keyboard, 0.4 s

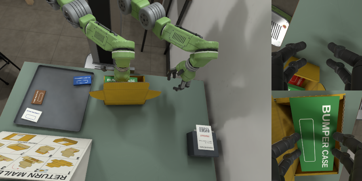R -4 693 354, -2 100 1, -2 -1 100, 61, tips 19 -38 146, 18 38 146, -18 38 147, -18 -41 147. L 270 684 365, -14 99 -1, 45 6 -89, 39, tips 18 28 147, 18 -28 147, -18 -28 147, -18 28 146. Base. Camera 808, 9 91 41, 100 -10 0

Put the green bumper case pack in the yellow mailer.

R> d16 f49 s5 q2 x15
